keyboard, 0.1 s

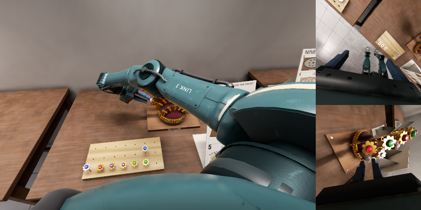R -58 461 491, 81 58 7, 57 -82 5, 21. L -409 154 143, 0 100 0, 81 0 58, 110. Base. Head -36 46. Camera 639, 0 72 70, 100 0 0

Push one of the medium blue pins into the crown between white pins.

R> a5 r1 s15 i1 e2 j3
